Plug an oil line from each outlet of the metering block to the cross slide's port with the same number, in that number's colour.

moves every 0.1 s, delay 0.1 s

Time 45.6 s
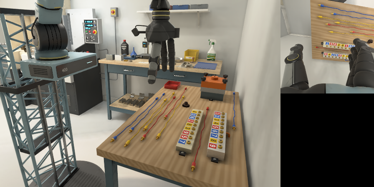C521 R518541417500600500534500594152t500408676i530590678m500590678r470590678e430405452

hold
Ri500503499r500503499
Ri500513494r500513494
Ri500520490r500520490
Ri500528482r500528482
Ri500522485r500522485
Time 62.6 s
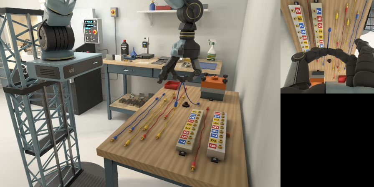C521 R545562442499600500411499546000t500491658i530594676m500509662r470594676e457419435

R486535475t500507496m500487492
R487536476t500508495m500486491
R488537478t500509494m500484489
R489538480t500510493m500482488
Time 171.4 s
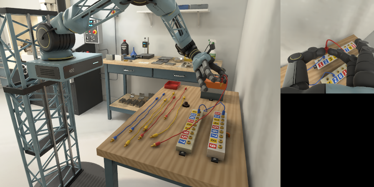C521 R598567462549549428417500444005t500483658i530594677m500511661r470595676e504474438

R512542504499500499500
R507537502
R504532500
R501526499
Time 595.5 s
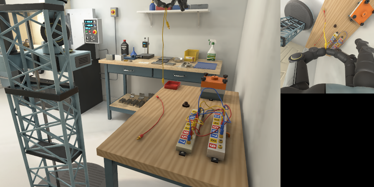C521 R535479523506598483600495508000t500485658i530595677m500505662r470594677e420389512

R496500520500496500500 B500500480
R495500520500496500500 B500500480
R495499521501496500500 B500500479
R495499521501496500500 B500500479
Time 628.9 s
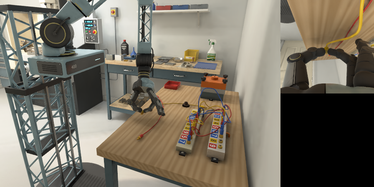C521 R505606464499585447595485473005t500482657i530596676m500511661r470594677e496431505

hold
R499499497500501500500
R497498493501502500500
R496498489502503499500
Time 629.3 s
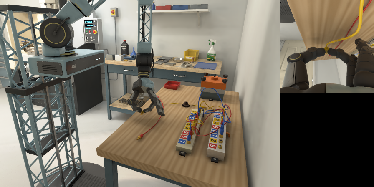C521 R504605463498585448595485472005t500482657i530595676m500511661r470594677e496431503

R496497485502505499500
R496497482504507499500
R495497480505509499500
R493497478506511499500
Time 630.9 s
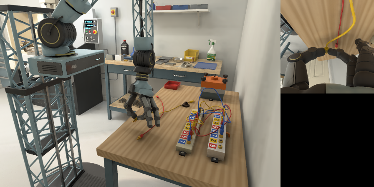C521 R497603440488593466579488440005t500482657i530595676m500511661r470595676e490424474

R501494503
R502487507500501500500
R502480510
R502475512501502499500
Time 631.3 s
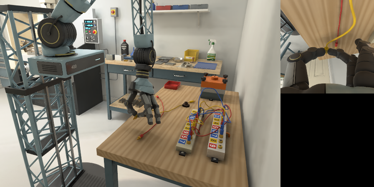C521 R498598443488593466578488439005t500482657i530595676m500511661r470595676e485419473

R504470517502503499500
R504466521502503499500t500509494m500484490
R505464523502504499500t500511493m500482488
R506464524503504499500t500513492m500479486
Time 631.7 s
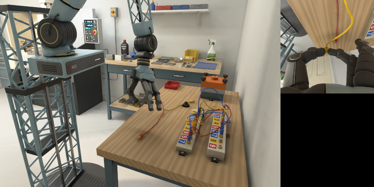C521 R499585450489594469576487436005t500482657i530595676m500511661r470595676e475411472

R507464525503505499500t500514491m500476484e466479496
R506465526503505499500t500516490m500474482
R506466527503505499500t500517489m500473480
R506466528503505499500t500519489m500471480
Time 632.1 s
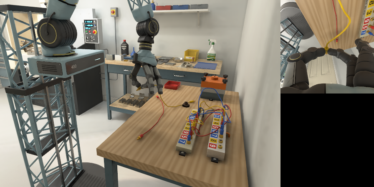C521 R502570462489596473571488430005t500482657i530595676m500511661r470595676e460401472

R506466529503506499500
R505467530503505499500
R505468531503505499500
R503469530503505499500
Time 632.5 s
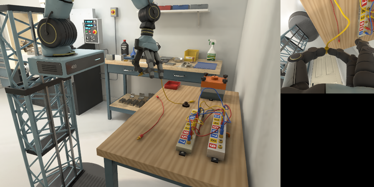C521 R504553476490597478564490424005t500483658i530595676m500511662r470595676e444393478

R501472528503504499500
R498475525502503499500
R493481518502503499500
R489487510
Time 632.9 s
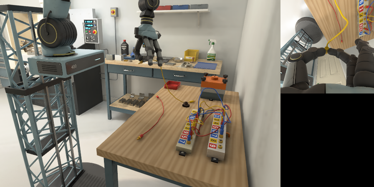C521 R503542487491598481560490420005t500483658i530595676m500511662r470595676e433390482

R484494500501502500500t500517488i500499500m500472479r500499500
R481499494t500514491i500497501m500477485r500496501
R483501491501501499500t500510493i500494502m500482489r500495502
R487501492t500509494i500497501m500485490r500498501
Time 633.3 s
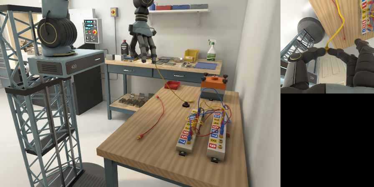C521 R496541486491598483558491419005t500483658i530592677m500511662r470592677e425388483

R492501495i500501500r500501500
R498501498500501501500
hold
Ri500501499r500502499
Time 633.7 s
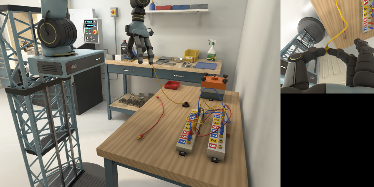C521 R494541485491598483558491419005t500483658i530593677m500511662r470592677e424388483

hold
hold
hold
R496502493
R492504485
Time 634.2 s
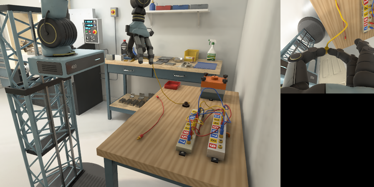C521 R494542484491598483558491419005t500483658i530593676m500511662r470594677e424388483

R489506478
R489508473500500499500
R491510466501500498500
R492512460502500497500t500510494i500501500m500483490
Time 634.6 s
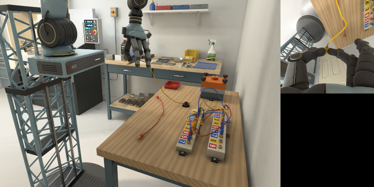C521 R490544476491598483557491419005t500483658i530593676m500511662r470594677e422387482

R497514455503501495500
R502516453505501493500t500512492m500481487r500501500
R510516453506501491500t500513491m500478485
R515515454506502490500t500515490m500475483
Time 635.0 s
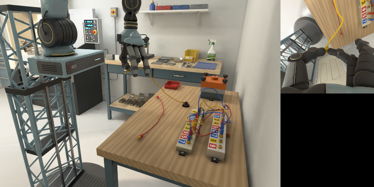C521 R489551455499600491556493418005t500483658i530594676m500511662r470595676e425388474

R518512460506502490500t500517489m500473481
R519510466506502490500t500518487m500471478
R521509469506502490500e511508471
R525509470506502489500e512510469
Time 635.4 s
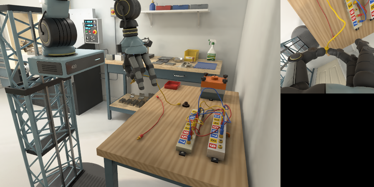C521 R497557438513599500553493415005t500483658i530594676m500511662r470595677e431392461

R528509470507502488500e510512463
R530508470508502488500e507514457
R532507470508502487500e504517453
R536508472508503486500e501520449
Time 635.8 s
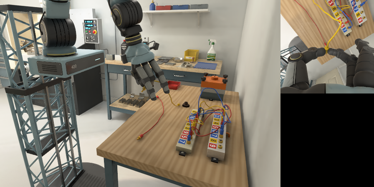C521 R510560425529595510549495413005t500483658i530594676m500511662r470595677e435398444

R539508474509503485500e501524447
R541508474509503484500e501527446
R544508476509504483500e500531445
R546508478508504483500e500535446
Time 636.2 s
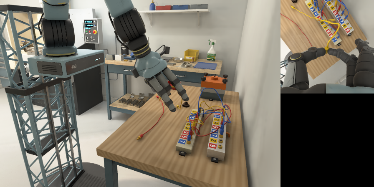C521 R524564415546587519546496411005t500483658i530594676m500511662r470595677e437405428

R546508481508503483500e498539446
R547508484508503484500e496544445
R549509487508503485500
R550510490507503485500
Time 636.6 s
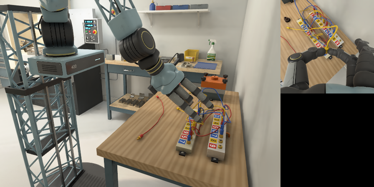C521 R544567407564572526541497409005t500483658i530594676m500511662r470595677e438421406

R550512494506503486500
R548515496506503487500
R543518500505503489500
R535522503504503491500
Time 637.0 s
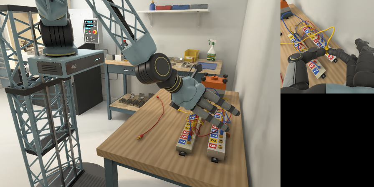C521 R567574403578554530536498407005t500483658i530594676m500511662r470595677e442448385

R526526505503502492500
R518529504502502494500
R511528504
R506524503
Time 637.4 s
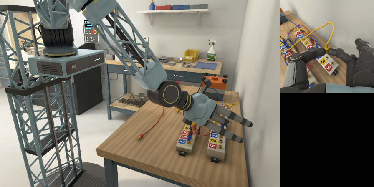C521 R577586404584546529534499406005t500483658i530594676m500511662r470595677e447465378

R502519502500500499500m500472480r500499500
R501513501t500514490i500497501m500476484r500498501
R500506501t500511493i500494502m500481489r500496501
Rt500509494i500496502m500485491
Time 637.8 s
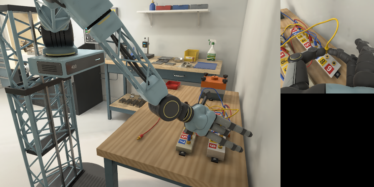C521 R578593404584545529534498406005t500483658i530593677m500511662r470594677e449471377

Ri500500501r500499500
Ri500503499r500502499
hold
hold
R500504497
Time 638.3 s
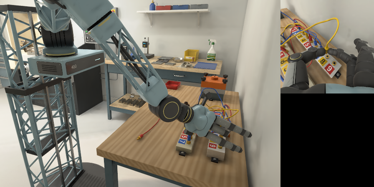C521 R578593404584545529534498406005t500483658i530593677m500511662r470593677e449471377

R500507495500500501500
R500508496
R500506498
R500504499
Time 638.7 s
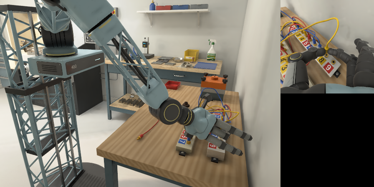C521 R578596403584546529534499406005t500483658i530593677m500511662r470593677e450472377

hold
hold
R500500500i500501500r500502499
hold
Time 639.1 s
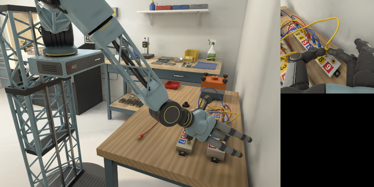C521 R578597403584546529534499406005t500483658i530594677m500511662r470593676e450473377

hold
R500501500501500500500
R500503500501500501500
R501505500
R502506501
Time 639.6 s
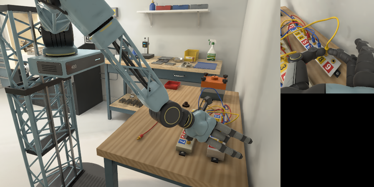C521 R578598403583546530534500406005t500483658i530594677m500511662r470594676e450474377

R501506501
R500504500
hold
hold
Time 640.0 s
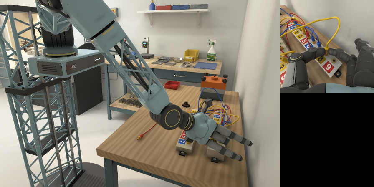C521 R579600403583546530534500406005t500483658i530594677m500511662r470594676e451476376

R500505500
R500509500
R500508500t500510493m500484490
Rt500512492m500481488
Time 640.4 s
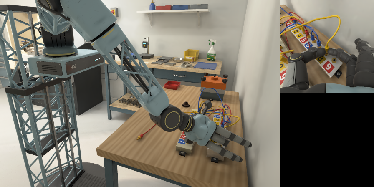C521 R579602403583546530534500406005t500483658i530594677m500511662r470594676e451478376

Rt500513491m500478486
Rt500515490m500475483
Rt500516490m500472480
Rt500516490m500469476
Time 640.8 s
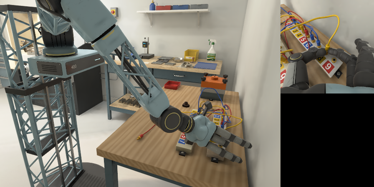C521 R579602403584546530534500406004t500485656i530594677m500512664r470594676e452478376

hold
Rt500515491
R499500501m500468475
R499499501
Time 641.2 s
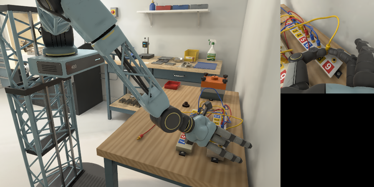C521 R579602403584546530534500406004t500486656i530594677m500512664r470594676e451478376

R499498501
R499497501
hold
Rt500512493i500499500m500471477r500499501
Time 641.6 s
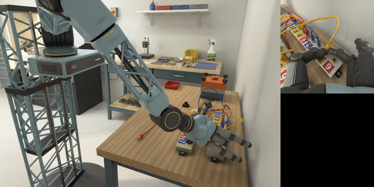C521 R578601403583546530534500406003t500486656i530594677m500512664r470594676e451477376

Rt500509495i500496501m500475481r500496502
Rt500506498i500495502m500480486r500494502
Rt500505498i500499501m500481487r500498501
Ri500501500r500501500
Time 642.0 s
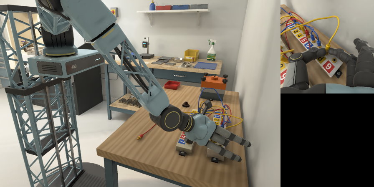C521 R578601403583547530534500406004t500485657i530590678m500512664r470590678e451477376

Ri500503499r500503499
hold
hold
Ri500502499r500502499
